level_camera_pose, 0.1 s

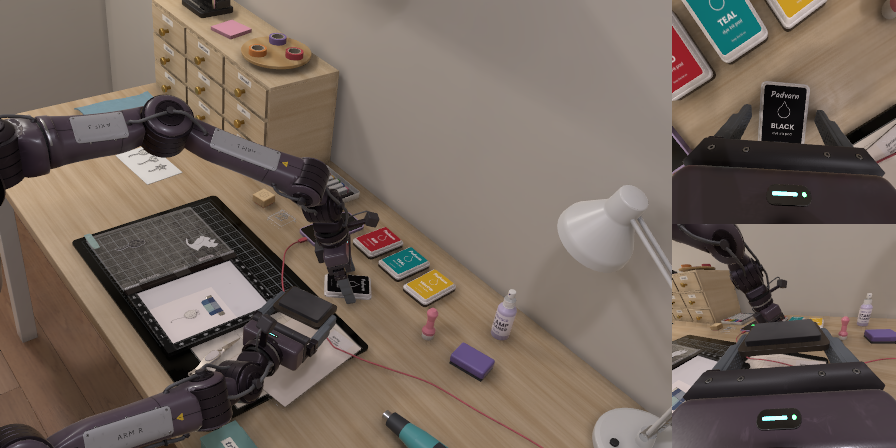R 35 983 1048, 50 0 87, 87 0 -50, 98. L 131 1087 1258, 36 93 0, 0 0 -100, 92. Camera 1104, 6 60 80, 100 -9 0
R509746512550500587587500450098 L533772565536593500500500400092

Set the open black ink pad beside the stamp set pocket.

R509746512550500587587500450089 L533767565536593500500500400092
